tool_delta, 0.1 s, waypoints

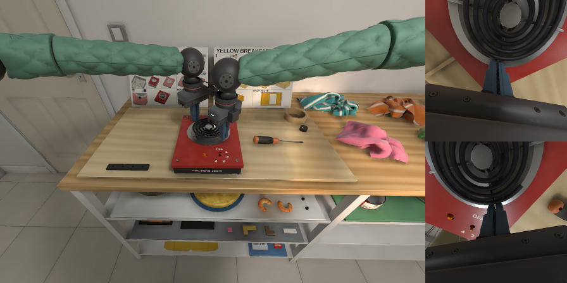R 39 377 465, 0 100 0, 71 0 70, 2. L -70 378 575, 0 100 0, -71 0 -70, 2. Base. Camera 476, 0 66 75, 100 0 0

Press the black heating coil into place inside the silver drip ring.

R500500506500500500498 L500500506500500500498 B500500500
